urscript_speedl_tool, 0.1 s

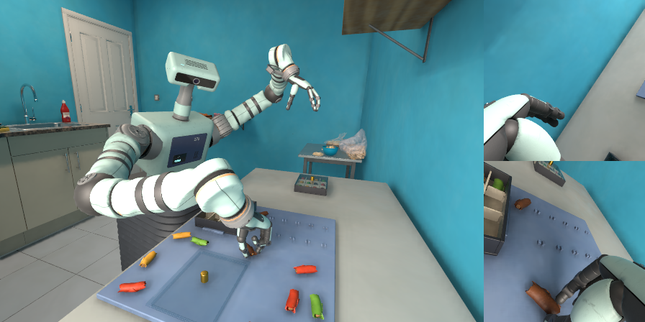R 28 305 442, -5 99 10, 88 0 48, 7, tips 13 25 104, 13 53 105, 6 36 62. L 209 11 846, 0 100 0, -82 0 57, 81, tips 13 10 103, 18 -89 104, 3 -90 105. Camera 329, 0 24 97, 100 -2 0

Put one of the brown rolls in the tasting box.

speedl(in_tool([0.000, 0.000, 0.000, 0.00, 0.00, 0.00]), a=5) # right
rq_move(247) # right
set_thumb([0.000, 0.000, 0.000]) # right
set_index([0.000, 0.000, 0.000]) # right
set_middle([0.000, 0.000, 0.000]) # right
speedl(in_tool([0.000, 0.000, 0.000, 0.00, 0.00, 0.00]), a=5) # left
rq_move(0) # left
set_thumb([0.000, 0.000, 0.000]) # left
set_index([0.000, 0.000, 0.000]) # left
set_middle([0.000, 0.000, 0.000]) # left
